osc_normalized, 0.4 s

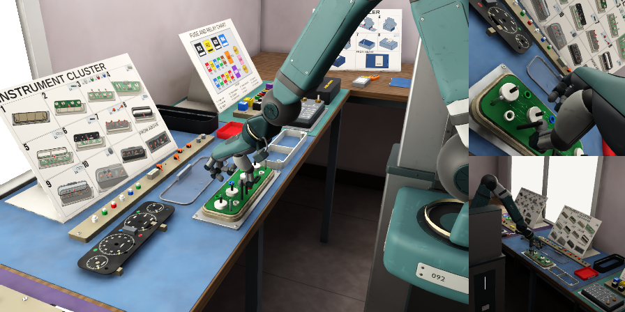R -29 -451 45, -15 -1 -99, -2 -100 1, 21, tips 16 22 107, 17 72 108, 6 44 75. Base. Camera 721 -89 514, -82 -38 -43, -42 91 -1

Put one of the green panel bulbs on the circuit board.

[0.000, 0.000, 0.069, 0.000, 0.000, 0.000, 0.64, 0.006, 0.032, 0.000, 0.008, -0.030, 0.001, 0.000, 0.000, 0.000, 0.000, 0.000, 0.000]
